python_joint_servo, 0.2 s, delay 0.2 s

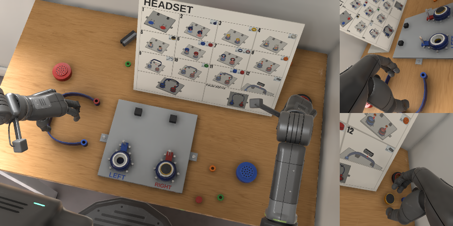R joints 15 33 3 101 20 -80 23, 484 -417 79, -1 0 -100, 93 -36 -1, 40, tips 15 19 125, 24 74 125, 6 74 125, -10 40 66, -21 39 60. L joints 17 55 -33 131 53 -65 3, 338 170 102, 0 0 -100, -65 76 0, 61, tips 15 -9 125, 24 -85 126, 6 -84 126, -10 -40 66, -21 -39 60. Torso joints 303. Base. Camera 55 -177 1083, 35 7 -93, 21 -98 1
right.servo_j([0.255, 0.571, 0.057, 1.766, 0.344, -1.399, 0.396])
right.gripper.move(0.040)
right.move_thumb(0.015, 0.019, 0.125)
right.move_index(0.024, 0.074, 0.125)
right.move_middle(0.006, 0.074, 0.125)
right.move_ring(-0.010, 0.040, 0.066)
right.move_little(-0.021, 0.039, 0.060)
left.servo_j([0.293, 0.959, -0.574, 2.291, 0.931, -1.133, 0.053])
left.gripper.move(0.061)
left.move_thumb(0.015, -0.009, 0.125)
left.move_index(0.024, -0.085, 0.126)
left.move_middle(0.006, -0.084, 0.126)
left.move_ring(-0.010, -0.040, 0.066)
left.move_little(-0.021, -0.039, 0.060)
torso.move(0.303)
base.move(0.000, 0.000, 0.000)

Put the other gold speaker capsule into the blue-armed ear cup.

right.servo_j([0.300, 0.530, 0.041, 1.629, 0.222, -1.343, 0.485])
left.move_index(0.024, -0.084, 0.126)
